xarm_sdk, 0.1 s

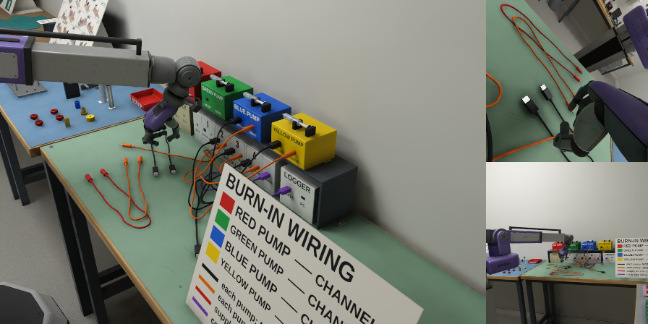R 694 50 866, 10 25 -96, -96 -22 -16, 9, tips 17 28 104, 18 68 105, 6 36 87, -9 32 78, -18 32 70. Base. Camera 699 -1198 1530, 15 85 -51, 98 -18 -1
arm.set_servo_cartesian([694.5, 49.5, 866.0, -170.5, 12.7, -74.9])
arm.set_gripper_position(79)
arm.move_thumb(17.2, 28.1, 104.2)
arm.move_index(17.5, 67.6, 105.2)
arm.move_middle(5.9, 36.0, 87.0)
arm.move_ring(-8.6, 31.7, 78.2)
arm.move_little(-17.7, 32.0, 69.8)
base.move(0.0, 0.0, 0.0)

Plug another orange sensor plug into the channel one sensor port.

arm.set_servo_cartesian([708.5, 31.0, 856.9, -172.7, 15.1, -81.4])
arm.set_gripper_position(81)
arm.move_thumb(17.2, 27.6, 103.7)
arm.move_index(17.3, 67.0, 105.0)
arm.move_middle(5.8, 36.1, 87.2)
arm.move_ring(-8.4, 30.9, 77.6)
arm.move_little(-17.4, 32.3, 70.6)
base.move(0.0, 0.1, 0.0)
